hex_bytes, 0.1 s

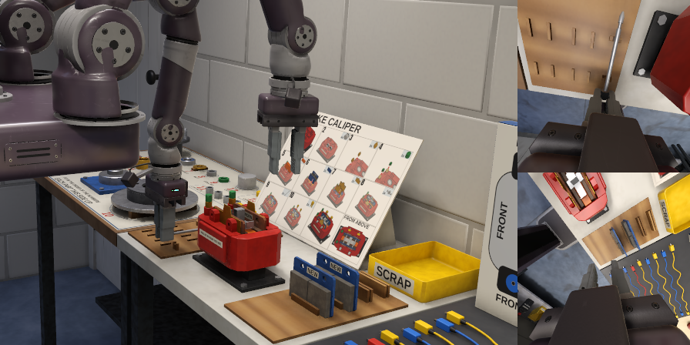R 57 301 1220, -1 100 0, 98 1 22, 28. L -178 517 1459, 0 100 0, 54 0 -84, 13. Base. Camera 557, 1 25 97, 100 -4 0

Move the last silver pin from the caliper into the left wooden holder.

800800800800800800B5080080084D800800800FFF800800800
